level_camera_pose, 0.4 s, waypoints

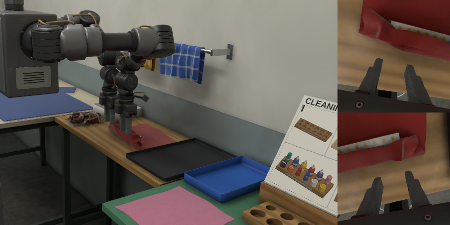R -154 528 1566, 1 100 0, 57 0 -82, 37. L -237 528 1687, 1 100 0, 58 0 -82, 37. Base. Camera 598, 1 27 96, 100 -5 0
R462632641501600500557500418037 L441632672501600500558500418037 B500500500

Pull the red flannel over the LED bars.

R462637641500600500557500418037 L441637672500600500558500418037
